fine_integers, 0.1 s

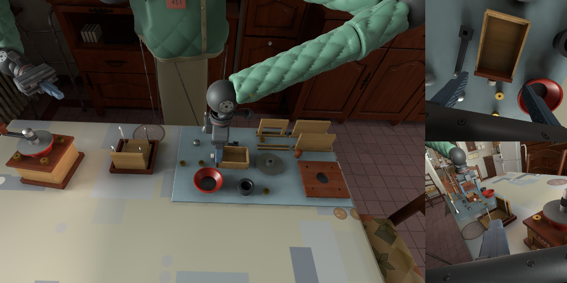R 323 -470 184, 70 68 -22, 70 -72 0, 0. L 572 1 80, 0 0 -100, 96 -29 0, 88. Base. Camera 1078 -175 716, -63 19 -75, 26 97 3
32341,-46974,18393,-19879,-8068,-15879,0,57236,100,7995,25213,18679,31,8812,0,0,0

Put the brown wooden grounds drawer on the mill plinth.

32358,-46989,18348,-19879,-8062,-15872,10,57519,2343,7993,25299,18585,24,8812,-4,-11,-1
